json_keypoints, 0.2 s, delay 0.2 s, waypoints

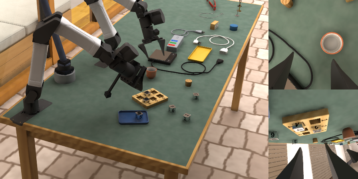R 403 -5 87, 27 73 -62, -94 35 -1, 46. L 330 300 98, 42 -13 -90, -71 -67 -23, 75. Camera 1235 -1470 1047, -43 75 -50, 86 51 3
{"right": {"points": [369.7, -92.6, 161.8, 433.4, -16.1, 87.2, 371.6, 6.7, 86.8]}, "left": {"points": [279.6, 315.8, 205.1, 296.7, 268.0, 86.5, 364.0, 331.3, 108.7]}}

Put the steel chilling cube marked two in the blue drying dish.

{"right": {"points": [367.3, -68.5, 139.9, 429.0, 7.1, 62.8, 367.1, 29.5, 63.2]}}
